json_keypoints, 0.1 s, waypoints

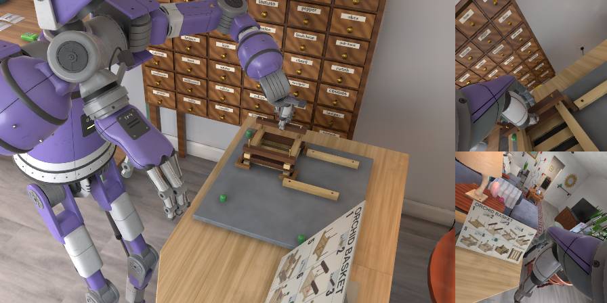R 491 -219 434, 0 0 -100, 100 0 0, 96, tips 15 -12 123, 21 106 124, 4 106 125, -13 107 122. L 348 479 102, -3 2 -100, 23 -97 -3, 13, tips 15 -32 124, 23 -60 125, 7 -60 126, -10 -43 56. Base. Camera 882 -581 927, -45 64 -63, 81 59 3
{"right": {"points": [491.1, -219.3, 554.0, 433.2, -219.1, 433.9, 549.2, -219.0, 434.1], "thumb": [14.9, -12.0, 123.1], "index": [21.1, 105.6, 124.2], "middle": [3.9, 106.3, 125.3], "ring": [-12.6, 106.7, 121.6]}, "left": {"points": [351.6, 476.6, 221.7, 352.3, 463.0, 101.4, 344.6, 495.1, 102.2], "thumb": [15.0, -32.2, 124.3], "index": [23.2, -60.5, 124.9], "middle": [6.9, -60.0, 125.7], "ring": [-9.9, -42.7, 55.6]}, "base": [0.0, 0.0, 0.000]}

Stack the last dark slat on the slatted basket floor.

{"right": {"points": [490.5, -219.1, 554.3, 432.6, -219.2, 434.3, 548.6, -219.2, 434.4]}, "left": {"points": [351.5, 476.8, 198.9, 350.9, 469.3, 78.7, 346.1, 489.3, 79.3], "thumb": [16.2, -47.7, 118.8], "index": [22.1, -53.8, 122.6], "middle": [6.2, -51.4, 122.0], "ring": [-9.8, -41.9, 56.1]}}
